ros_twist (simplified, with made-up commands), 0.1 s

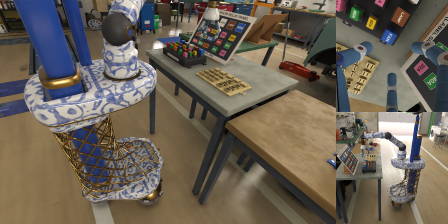R 610 90 1004, 0 1 -100, 100 1 0, 68, tips 0 -43 147, 36 21 147, -36 21 147. Base. Camera -129 -655 1254, 44 64 -63, 85 -52 7

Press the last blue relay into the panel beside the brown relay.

twist: {linear: {x: -0.103, y: -0.110, z: 0.136}, angular: {x: 0.00, y: 0.00, z: 0.00}}
gripper: {position: 0.070}
thumb: {thumb_x: 0.000, thumb_y: 0.000, thumb_z: 0.000}
index: {index_x: 0.000, index_y: 0.000, index_z: 0.000}
middle: {middle_x: 0.000, middle_y: 0.000, middle_z: 0.000}
cmd_vel: {linear: {x: 0.000, y: 0.000}, angular: {z: 0.00}}
